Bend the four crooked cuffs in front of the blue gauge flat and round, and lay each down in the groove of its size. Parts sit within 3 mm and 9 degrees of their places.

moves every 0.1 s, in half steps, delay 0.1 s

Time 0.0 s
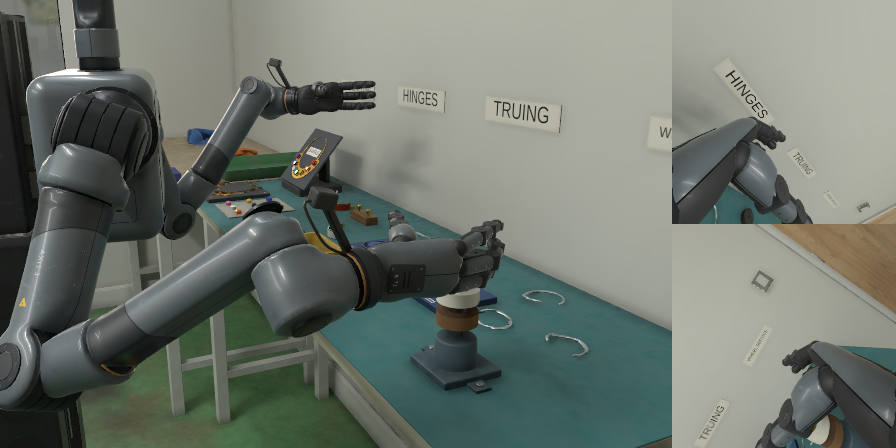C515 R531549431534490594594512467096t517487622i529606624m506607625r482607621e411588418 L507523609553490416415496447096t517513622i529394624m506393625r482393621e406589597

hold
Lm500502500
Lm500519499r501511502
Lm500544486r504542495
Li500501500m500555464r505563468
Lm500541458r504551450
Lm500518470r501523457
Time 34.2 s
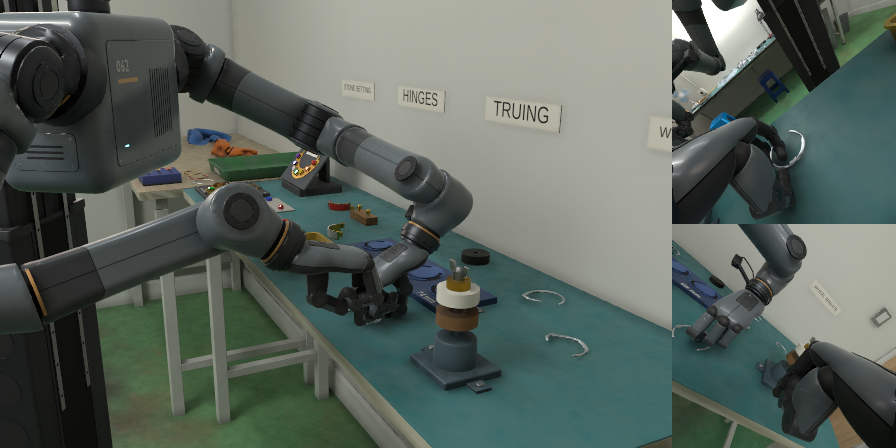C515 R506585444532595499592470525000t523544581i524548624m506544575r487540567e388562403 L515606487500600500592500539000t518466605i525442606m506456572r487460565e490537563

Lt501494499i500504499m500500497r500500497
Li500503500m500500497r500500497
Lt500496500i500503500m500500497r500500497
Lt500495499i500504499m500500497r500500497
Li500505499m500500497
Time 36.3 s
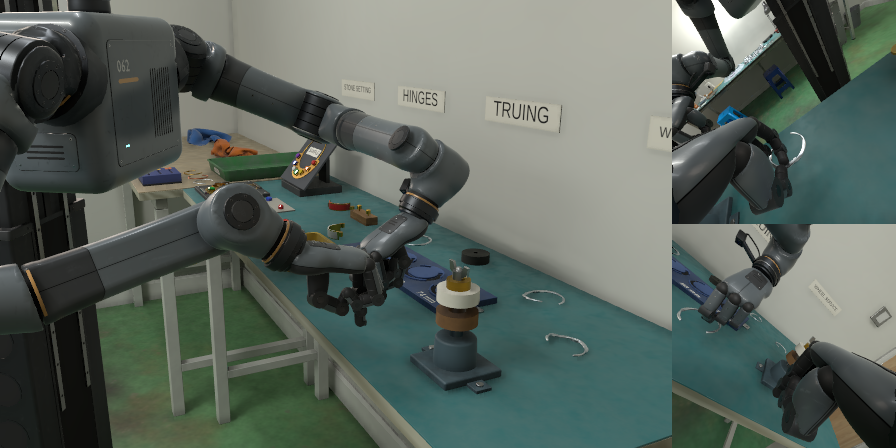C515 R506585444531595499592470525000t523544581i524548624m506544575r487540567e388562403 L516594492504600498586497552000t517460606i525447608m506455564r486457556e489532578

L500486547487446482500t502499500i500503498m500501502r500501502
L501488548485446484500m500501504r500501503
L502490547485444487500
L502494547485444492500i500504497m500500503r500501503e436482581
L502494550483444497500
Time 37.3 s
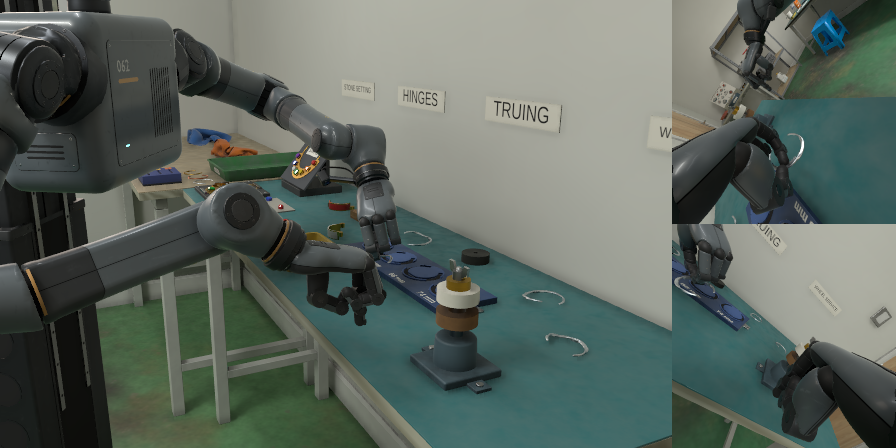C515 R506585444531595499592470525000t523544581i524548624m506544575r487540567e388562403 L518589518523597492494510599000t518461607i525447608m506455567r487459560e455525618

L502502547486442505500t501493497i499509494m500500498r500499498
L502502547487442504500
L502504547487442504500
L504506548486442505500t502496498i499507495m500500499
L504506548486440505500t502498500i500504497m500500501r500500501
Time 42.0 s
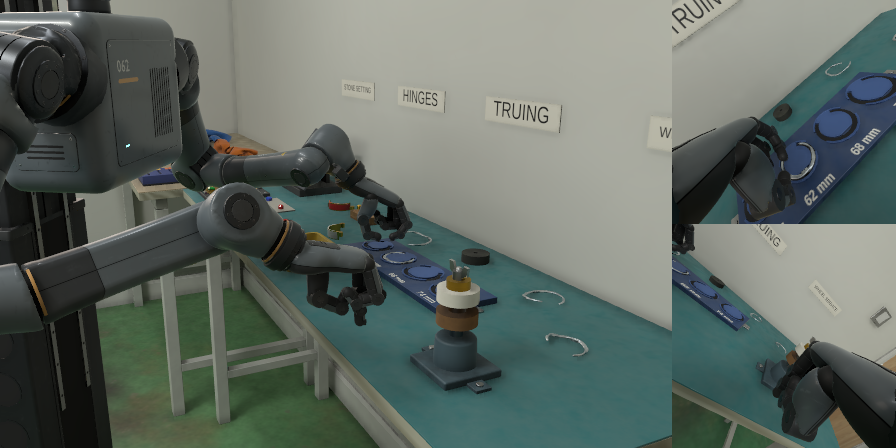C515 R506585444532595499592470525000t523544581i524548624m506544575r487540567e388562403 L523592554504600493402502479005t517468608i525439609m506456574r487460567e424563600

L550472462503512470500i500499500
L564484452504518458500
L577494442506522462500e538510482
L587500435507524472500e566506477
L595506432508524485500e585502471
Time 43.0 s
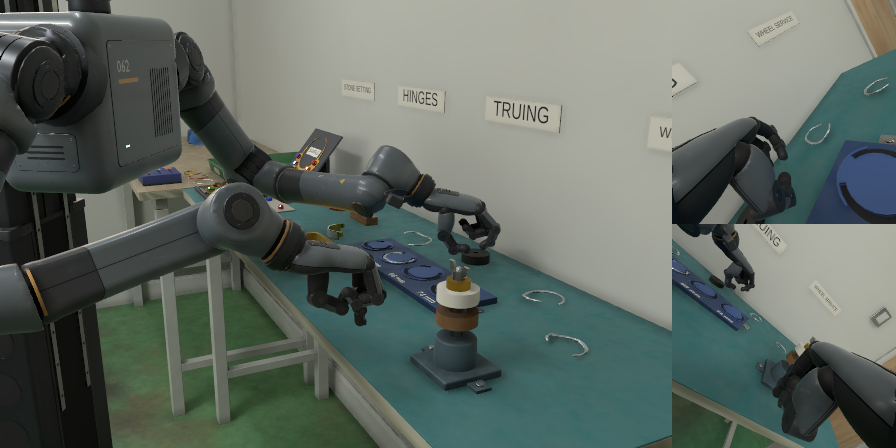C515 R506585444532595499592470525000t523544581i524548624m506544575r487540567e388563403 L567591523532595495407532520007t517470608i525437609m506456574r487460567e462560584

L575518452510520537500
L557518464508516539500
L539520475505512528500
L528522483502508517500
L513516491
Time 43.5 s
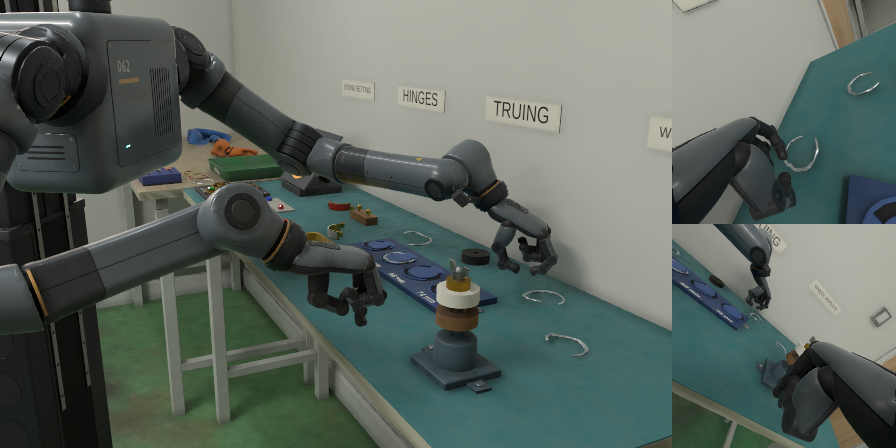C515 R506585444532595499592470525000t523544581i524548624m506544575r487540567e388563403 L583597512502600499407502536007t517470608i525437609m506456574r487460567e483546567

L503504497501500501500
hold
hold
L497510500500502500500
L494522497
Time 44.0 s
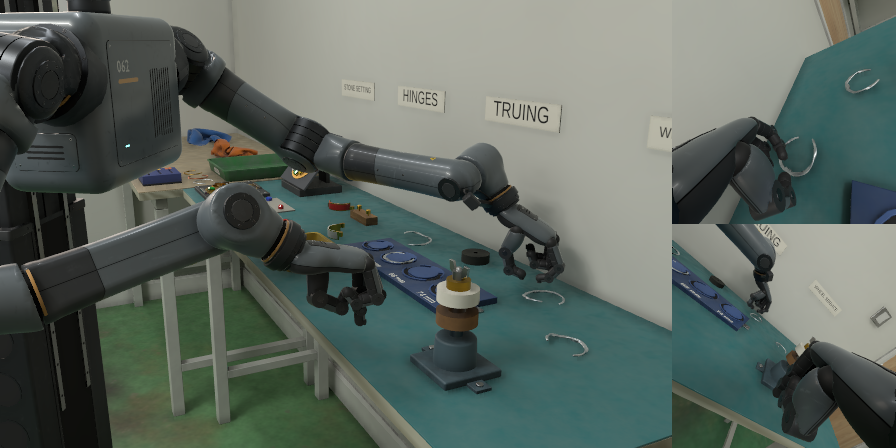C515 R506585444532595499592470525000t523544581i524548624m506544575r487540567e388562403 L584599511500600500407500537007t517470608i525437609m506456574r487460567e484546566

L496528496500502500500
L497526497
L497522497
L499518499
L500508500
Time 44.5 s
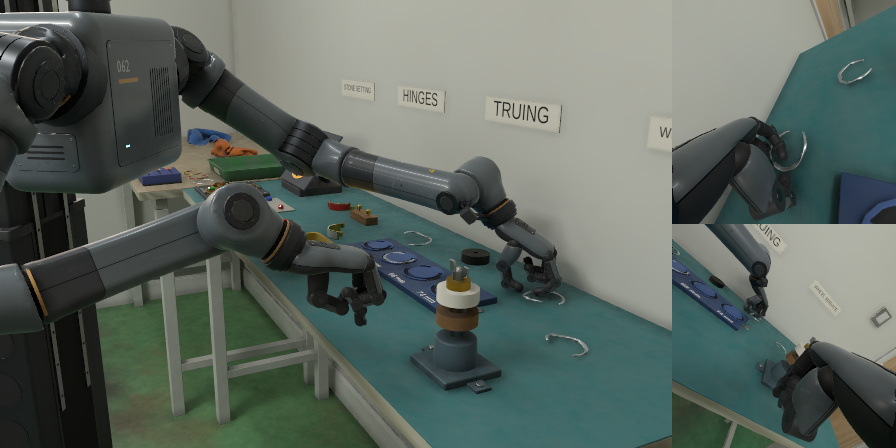C515 R506585444532595499592470525000t523544581i524548624m506544575r487540567e388562403 L583605511500600500407500538007t517470607i525437609m506456574r487460567e483548564

hold
L500508500
L500508500500500500500t500495501i499504501
hold
Li499505500
Li499505500
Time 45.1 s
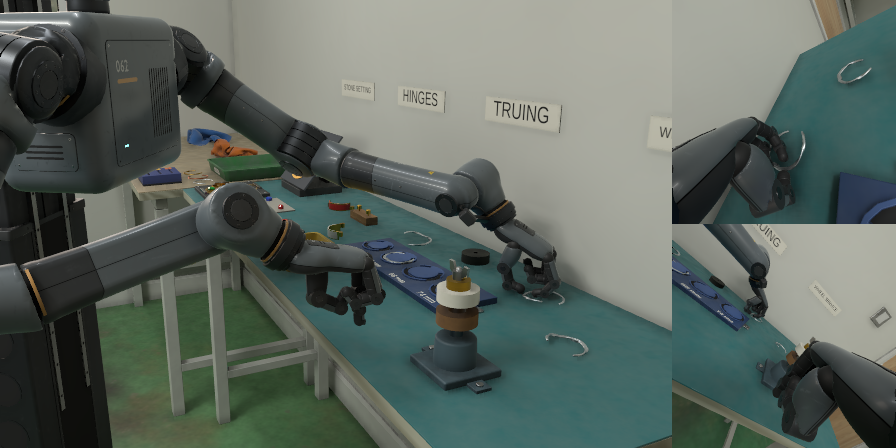C515 R506585444532595499592470525000t523544581i524548624m506544575r487540567e388562403 L583605510501600500407501538002t517467607i525441609m506456574r487460567e483548564

Lt500498500i499505500
Li499505500
Lt500497500i499505500
Lt500497500i499505500
Lt500496500
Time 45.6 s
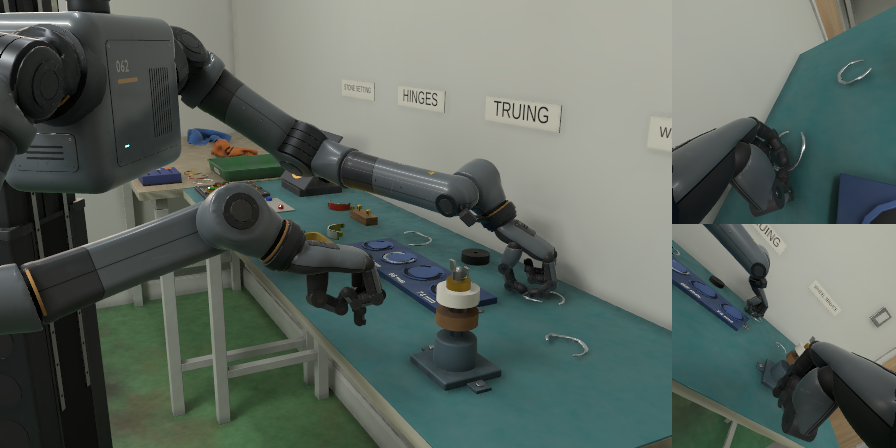C515 R506585444532595499592470525000t523544581i524548624m506544575r487540567e388562403 L583605510501600500407501538000t517464607i524448609m506456574r487460567e483548564

hold
Lt501501500i500501499
L498508504t501498499i500504498m500500499r500500499
Lt501494497i499507495m500500497r500500497
R501500501 Lt501492497i499509495
Lt501493497i499508495m500500497r500500497
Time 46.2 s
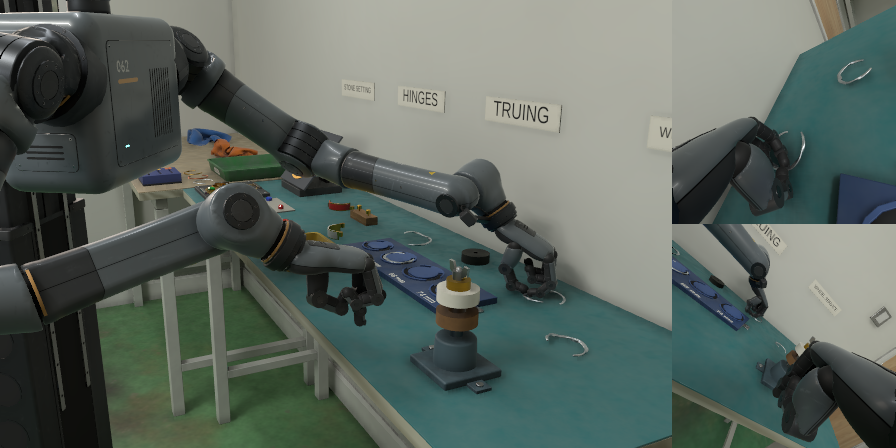C515 R506585444532595499592470525000t523544581i524548624m506544575r487540567e388563403 L583605510501600500408501538000t517462606i524449608m506456572r487460564e483548564

Lt501497499i499505497m500500497r500500497
Lt502499499i500504498m500500497r500500497
Lr500499498
hold
L498502504
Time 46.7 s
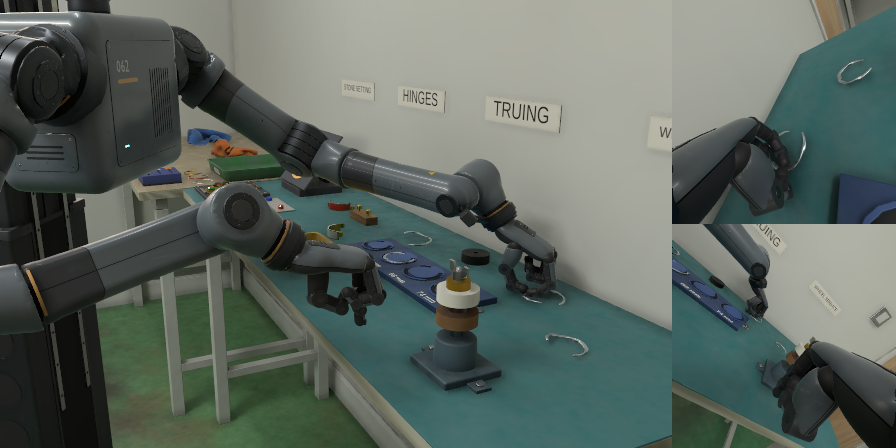C515 R506585444532595499592470525000t523544581i524548624m506544575r487540567e388563403 L583605510501600500407501538000t517463606i524449608m506456568r487459561e483548564

L498494504
R500500500 L499484501
L500472500
L500468500
L499470499
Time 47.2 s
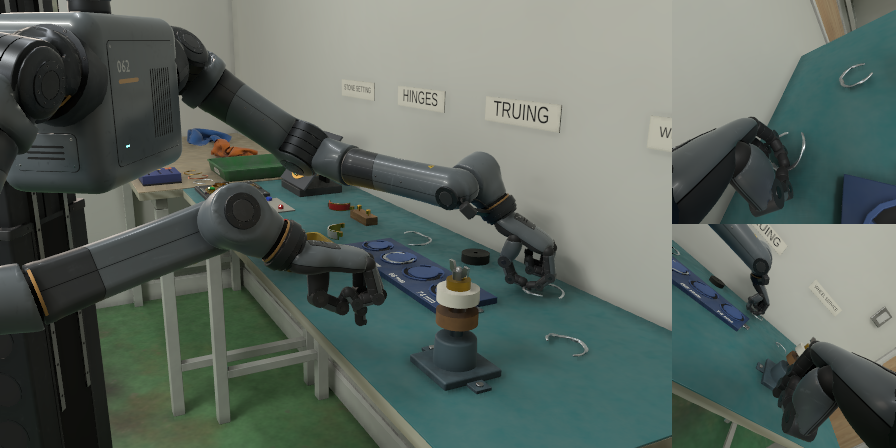C515 R506585444532595499592470525000t523544581i524548624m506544575r487540567e388563403 L583600511500600500407500538000t517463606i524449609m506456568r487459561e483547566

L500478500
hold
hold
hold
L485482495499508496500e493500525
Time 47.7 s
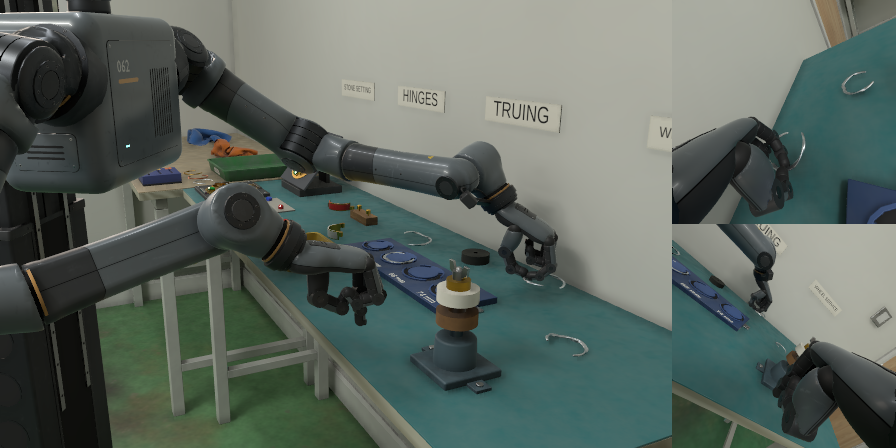C515 R506585444531595499592470525000t523544581i524548624m506544575r487540567e388563403 L583598511500600500407500538000t517463606i524449609m506456568r487459561e483546567

L466466493496516490500
L448470491494526479500
L434480490491536467500
L420488487494544467500
L410494482501550472500
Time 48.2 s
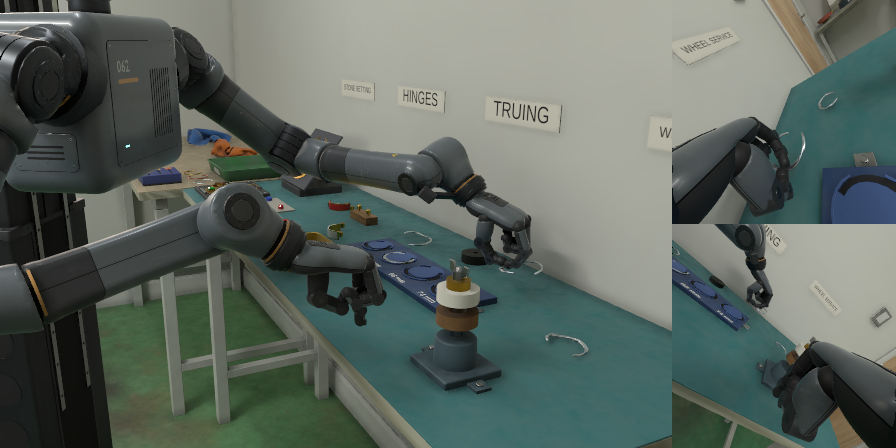C515 R506585444532595499592470525000t523544581i524548624m506544575r487540567e388563403 L568591508521597492424521561000t517463606i524449609m506456568r487459561e472552585

L405500479506556480500
L402504476513558491500
L402510476516560494500
L402516476517560495500
L406520478517558501500
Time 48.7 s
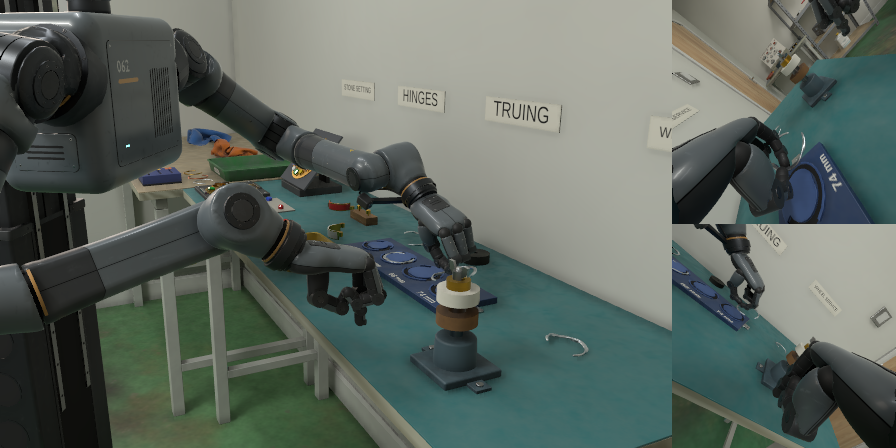C515 R506585444532595499592470525000t523544581i524548624m506544575r487540567e388563403 L542592502528595489470519593000t517463606i524449609m506456568r487459561e467543600

L412522478518556508500
L427526480519550518500
L441528484520542528500
L454528485517536530500
L465528489512530525500
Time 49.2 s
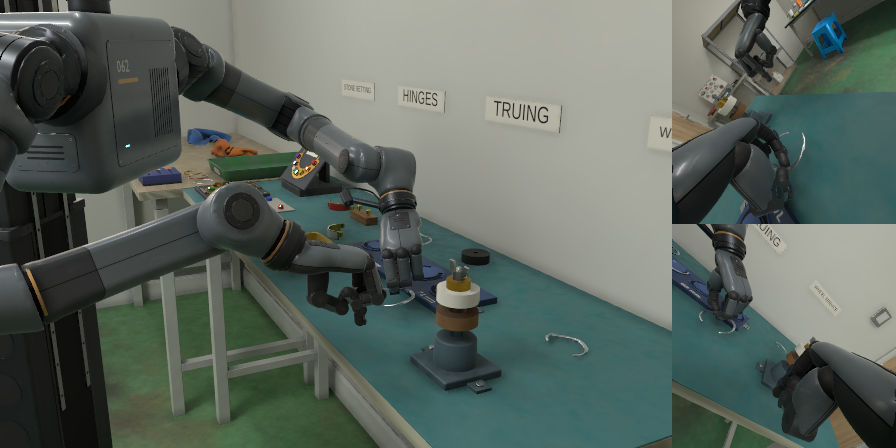C515 R506585444532595499592470525000t523544581i524548624m506544575r487540567e388563403 L522600497507600497511502599000t517463606i524449609m506456568r487459561e476535596

L478530493506518516500
L486528497504510507500t501498500i500502499m500500501r500500501
L493516498t500499500i500501500
Lt500501500i500499500m500500499r500500499
Lt500502500i500499500m500500499r500500499
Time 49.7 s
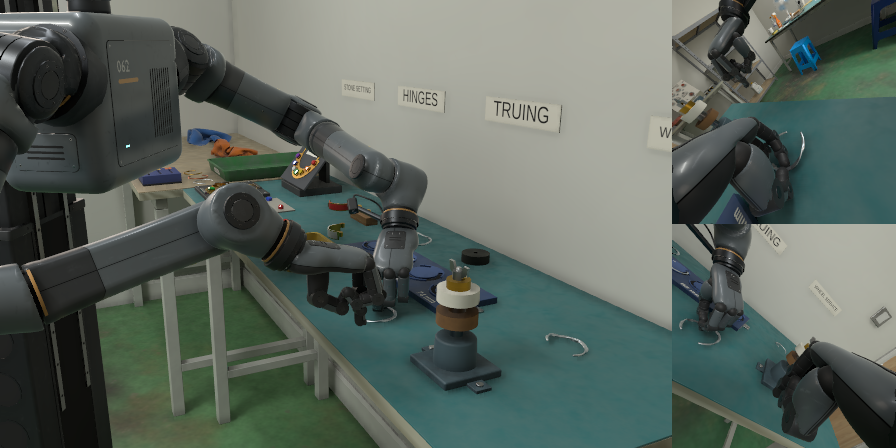C515 R506585444532595499592470525000t523544581i524548624m506544575r487540567e388563403 L518605497500600500521500598000t517463607i524449609m506456569r487459561e478537592

L500498500t500502500i500498500
L500488500t500503500i500497500
L500476500t500507500i501490500m500500503r500501503
L500462500i501490500m500500505r500501504
L500452500t501503501m500500505r500501505
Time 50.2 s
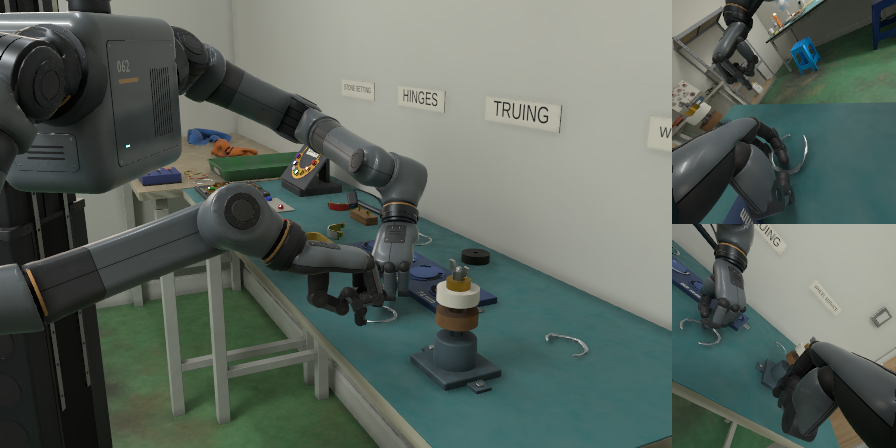C515 R506585444532595499592470525000t523544581i524548624m506544575r487540567e388563403 L518600497500600500521500598006t517470607i525440609m506456571r487460563e479535593

L500446500t500500501
L499448499m500500502r500500502
L499470499
L500490500r500500501e504490502
hold
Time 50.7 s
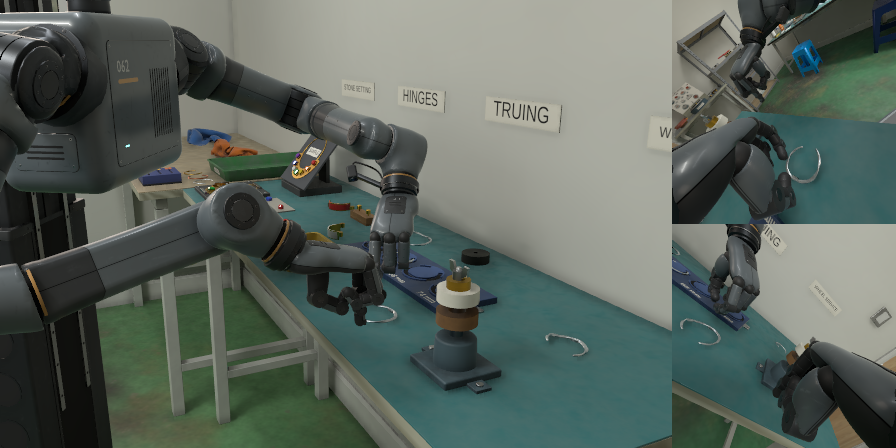C515 R506585444532595499592470525000t523544581i524548624m506544575r487540567e388563403 L518590496501600500521500598007t517470608i525437609m506456574r487460566e480531595

hold
R506500519504494504500 L492500500501486501500t500498500i500502500
R514498539505490509500 L482500501503468500500t501497499i500503499r500500499
R522496553502486509500 L477502502504454499500t500498500i500501500r500499500
R523494563500480506500 L477500502506446500500t501497499i500503499r500500499
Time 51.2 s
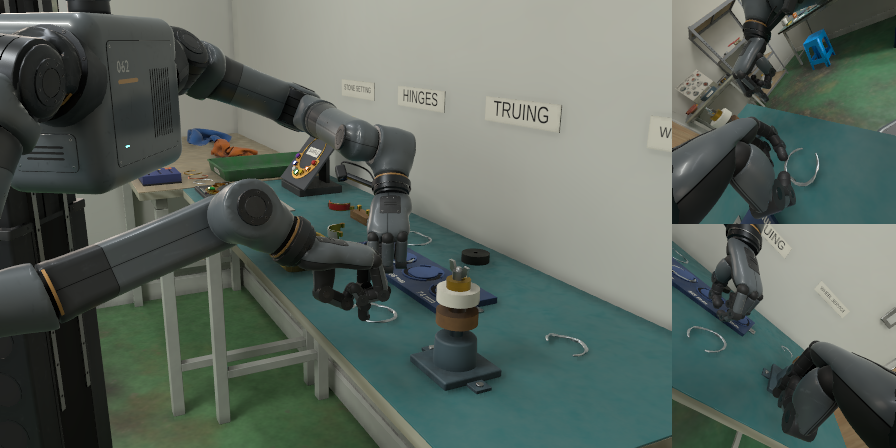C515 R509585451527596503591473531000t523544581i524548624m506544575r487540567e396563402 L515590497500600503499497600004t517468607i525439608m506456574r487460566e477530599

R524492570498478504500 L477500499504442502500t500501500i500500501r500500501
R527492573500476506500 L479500498506438503500t500501500
R527492573504474507500 L480500499506438503500
R526492569508474509500 L483502502506438503500i500499500
R521496552519480515500 L483502499507436505500
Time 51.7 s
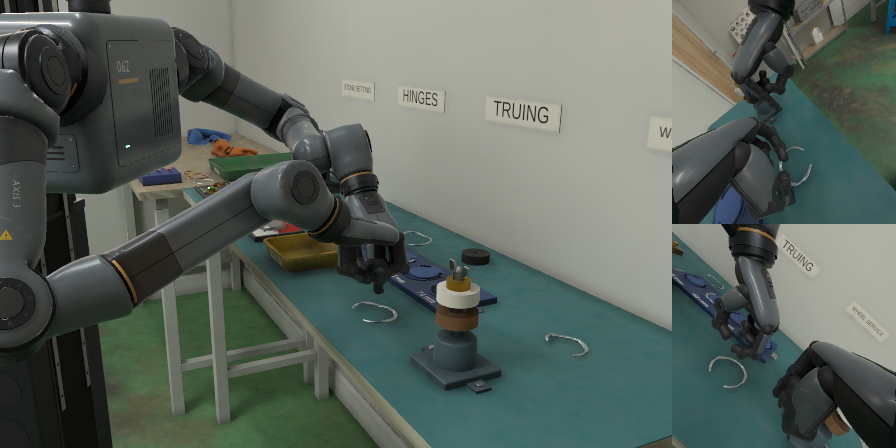C515 R516583471519598510583478551000t523544581i524548624m506544575r487540567e416563403 L509590497495600507445491583004t517468607i525439609m506456574r487460567e470539600

R516498535527486524500 L483500499505436506500
R516500529526488522500 L482500501504438504500
R516502532522490518500 L482500501504440504500
R516504535515494513500 L480500502503446506500
R514508533511496509500 L482500501503454506500
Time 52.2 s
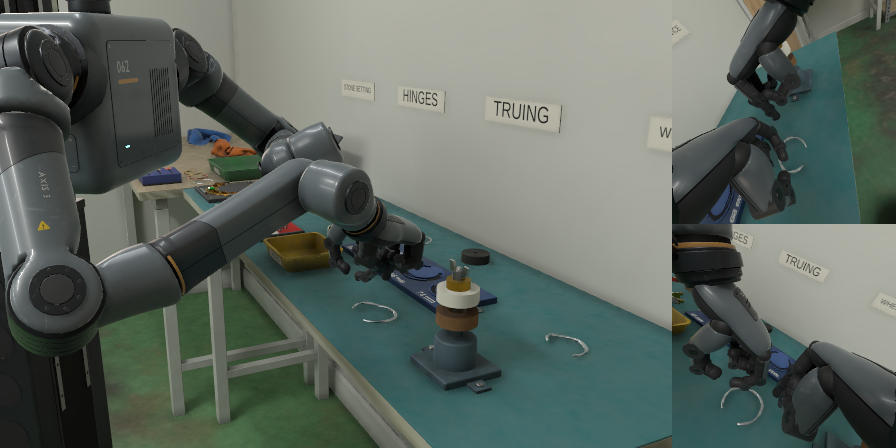C515 R520583481499595531582483555000t523544581i524548624m506544575r487540567e427562405 L504590497486599505409485539004t517468607i525439609m506456574r487460567e467550593

R510516529 L482502501503464503500
R506520521 L484500501503472503500
R502514511500500500500 L490500501501484501500
R501504504
hold
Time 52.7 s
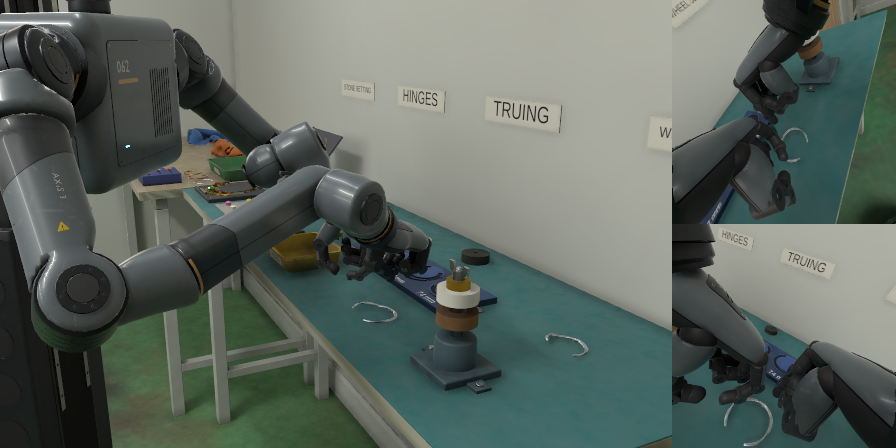C515 R522587486497594534581483556000t523544581i524548624m506544575r487540567e430563409 L500590497483599503403483518004t517468607i525439609m506456574r487460567e466554589

hold
R502516496 L500514500
R506530495 L501530501
R507540493 L503540500e494502503
R507544493500498500500 L503542500500498500500e494502503
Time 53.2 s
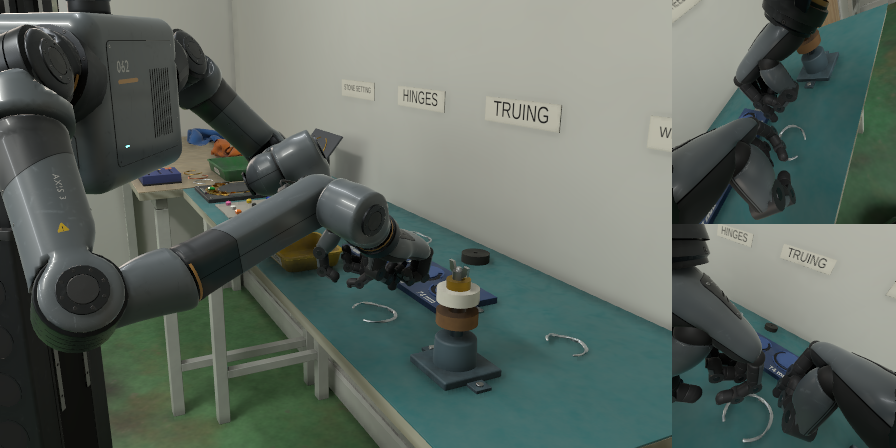C515 R523592485497594534581483556000t523544581i524548624m506544575r487540567e429563409 L501596497483598503403483518004t517468607i525439609m506456574r487460567e465555589

R504538496 L501536501
R503530497 L499530501
R500526500 L499526501
R500522503 L500522500
R500520503 L499520501
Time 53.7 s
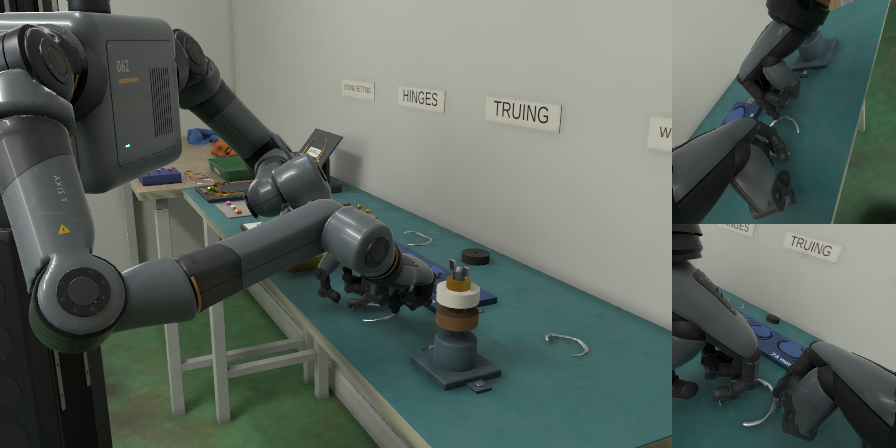C515 R524600484497594534581482556000t523544581i523547624m506544575r487540567e428564410 L501603497484599503403484517004t517468607i525441607m506456574r487460567e463556589

R499522501 L496522501
L496520501501500504500
Li500497503
Li500496504
hold
R499514501 L497516503i500495505
R497522503 L496524501
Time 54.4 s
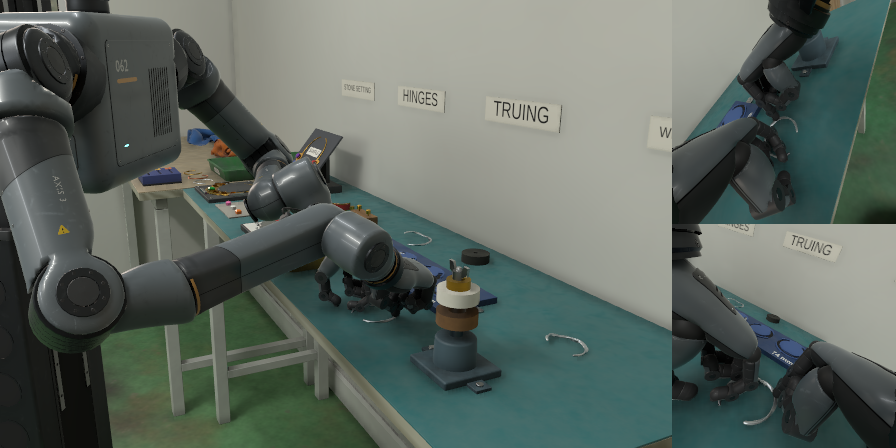C515 R524601485498594534581482556000t523544581i523547624m506544575r487540567e428564411 L501604497484599502403484517003t517468607i525441607m506456574r487460567e463556589

R497530503i500501500 L494532503i500494505
R497530503 L493534504i501493506
R497528503i500502501 L494530503i501492507
R497514500 L496514501i501491508
R500498497i500503501 L497498500
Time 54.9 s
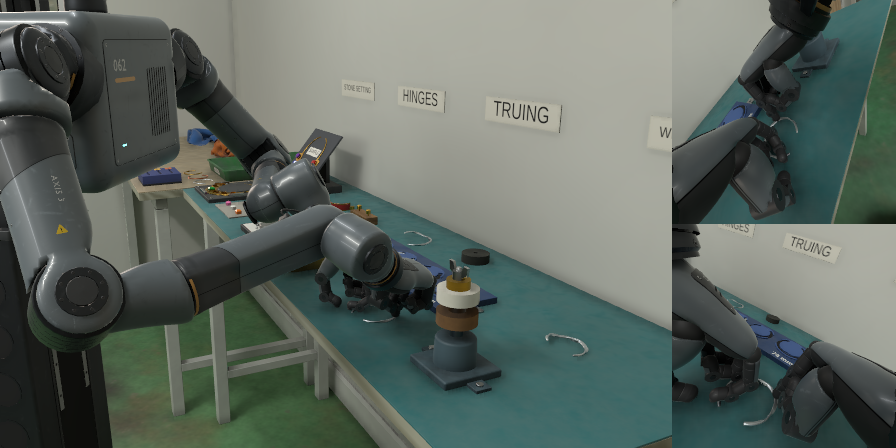C515 R524601485498594534581481556000t523543581i523547624m506544575r487540567e428564411 L501604497485599501403485517003t517468607i525442607m506456574r487460567e462556589

R501486499 L500486500i501491507
R499476499500502500500 L503480500503502503500i501491505
R487480495503510500500i500499500 L508484500500514497500
R478492493504518502500 L515490502499528493500i500504496e510474523
R472498493506524500500 L518496505498538489500i500507495e509466533
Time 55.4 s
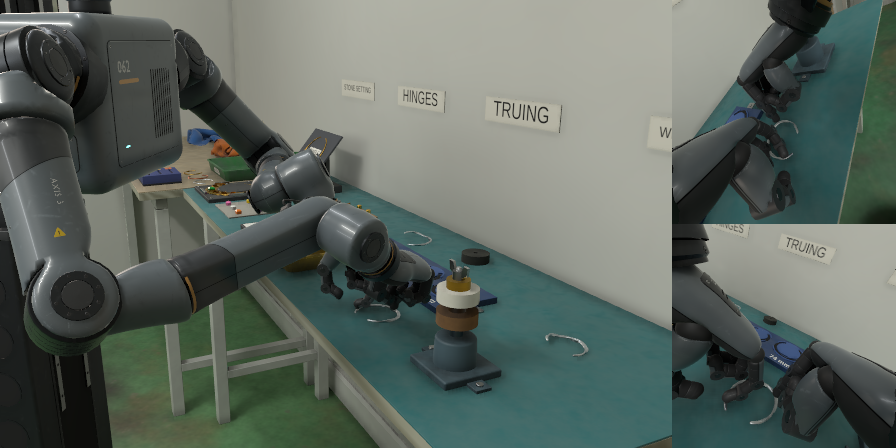C515 R521598484499593536585482550000t523544581i524547624m506544575r487540567e424566410 L503600498486599504405485528008t517469607i526433613m506456574r487460567e464554591

R472498493507528499500 L520498506495546486500e501464540
R475500493507530499500 L518500505493546487500e498464540
R476500492504526499500 L515500505492540488500
R478500493504522499500 L515500505492532491500
R479500495504516499500 L515500505495524494500
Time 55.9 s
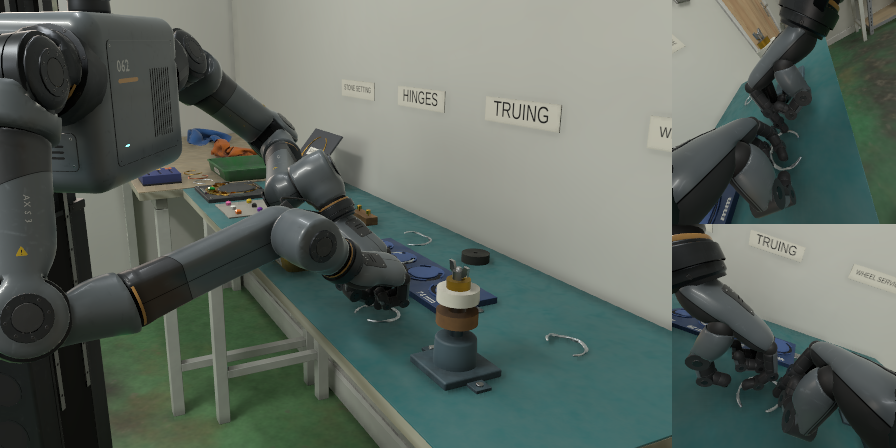C515 R515597482510591540594479526000t523544581i523547624m506544575r487540567e408572417 L508600499499600501422498562005t517469607i525439609m506456574r487460567e465545601

R486500497503508500500 L511498503497512497500
hold
hold
L500502500500500500500
R501502501 L500502500
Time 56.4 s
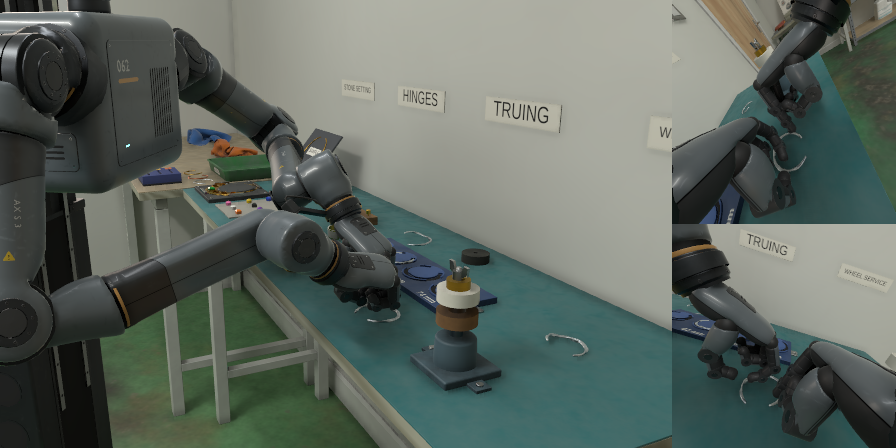C515 R513597482511591541595478522000t523544581i523547624m506544575r487540567e405573418 L510600499500600500426500567005t517469607i525439609m506456574r487460567e465543602

R506508503499492499500 L501506499500492500500
R510512505499486499500 L504510496500486500500
R510518502500488500500 L504516496500488500500
R506520500 L501520499
R500516500 L499516501500498500500
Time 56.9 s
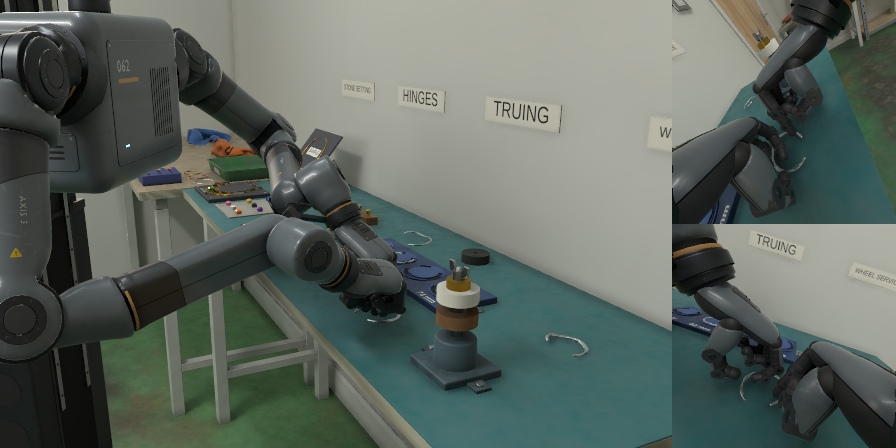C515 R515601482508591541593478530000t523544581i523547624m506544575r487540567e409571415 L511603498500600500421500561005t517469607i525439609m506456574r487460567e464547600

R499512501 L499510501
R500514503 L500508500
R500520503 L500508500
R497522503 L500508500
R497522503 Li500503498r500500499
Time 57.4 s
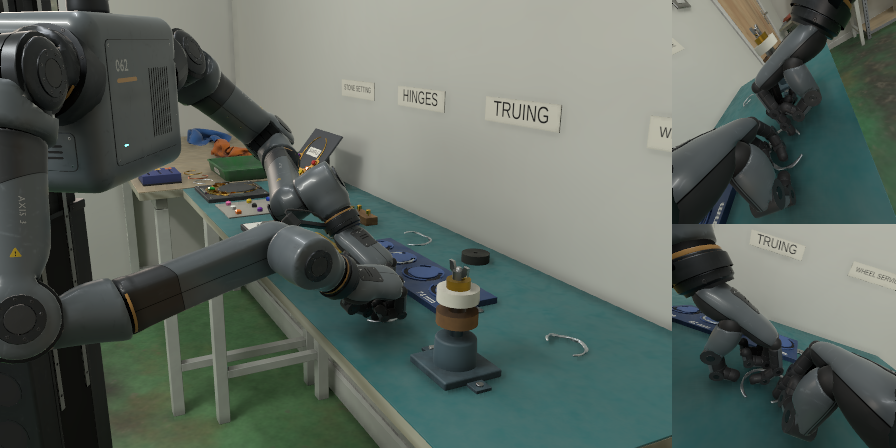C515 R515602483510590542593476530000t523544581i523546623m506544575r487540567e408571416 L510605499500600500420500560004t517469607i525439609m506456574r487460567e463547600

Lt501495498i500507497m500500497r500500497
Lt501491496i499511495
L501506501t500501501i500497502m500500501r500500501
R497526500 L501504507i501493503
R499528501 L499502514t500506504i501491504
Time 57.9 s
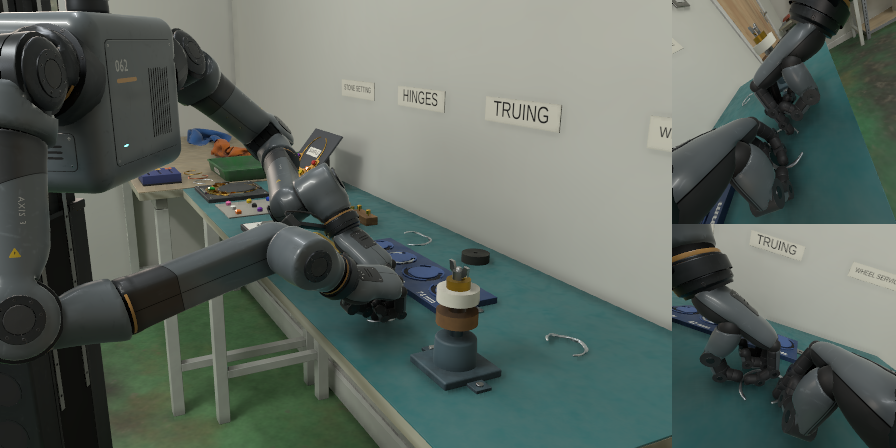C515 R515602483510590542593476529000t523544581i523546623m506544575r487540567e408572416 L510605499500600500420500561000t518465606i525443607m506456574r487460566e463547600

R499530499i500502501 L501506518t499505503i500494503
R500534497 L502508520t499504503i500496502
Ri500503501 L502508520t499504502
L502510520t499504502
L504512519i500501500
